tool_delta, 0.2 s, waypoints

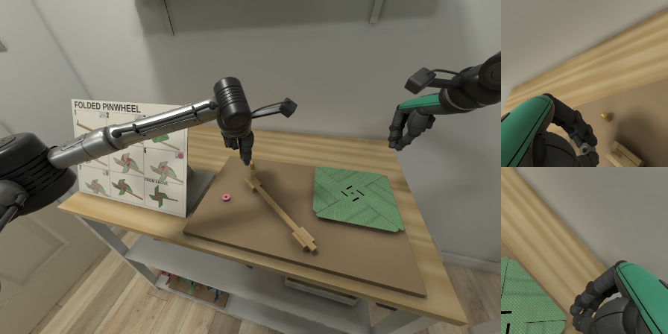R 329 268 377, -1 100 0, 4 0 100, 0, tips 15 41 124, 24 50 125, 7 50 125, -10 41 60, -21 40 55. L -35 314 417, 0 100 0, 10 0 -100, 7, tips 16 -35 124, 23 -53 124, 6 -60 125, -10 -41 57, -22 -41 51. Base. Head 17 26. Camera 439, -5 64 77, 100 7 0

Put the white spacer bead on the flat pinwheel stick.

R500500501500500502500t500503499i499498500m499498499r500500500l500500500 L500504512499500501493t500491497i500501499m500507497r499499499l500500500 B500500500
